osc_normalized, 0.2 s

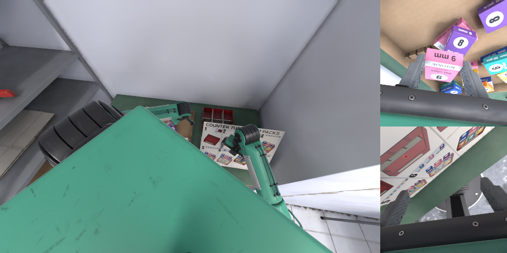R 423 24 1010, 0 0 -100, 0 -100 0, 110. L 409 419 949, 3 39 -92, -100 6 -1, 56. Base. Camera 106 46 1657, 40 33 -85, 64 -77 0

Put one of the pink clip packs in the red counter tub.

[0.000, 0.000, 0.000, 0.000, 0.000, 0.000, -1.00, 0.296, -0.196, 0.019, -0.076, 0.020, -0.266, 0.16, 0.000, 0.000, 0.000]
